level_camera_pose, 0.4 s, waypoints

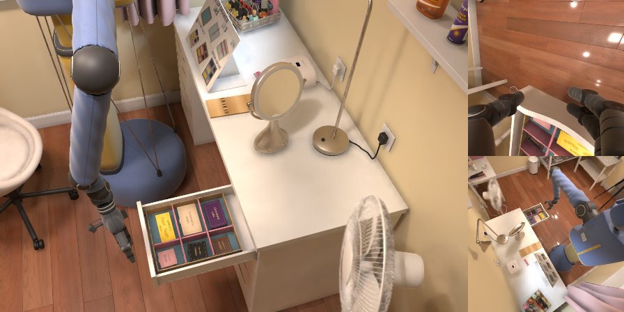R -349 1458 754, 29 88 -38, -39 47 79, 75, tips 0 -50 177, 15 48 178, -15 48 178. Base. Camera 1558, 1 77 63, 100 -2 0
R413865438529588462461547579075t500500500i500500500m500500500 B500500500

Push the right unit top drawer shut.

R413871439532586460462550578076
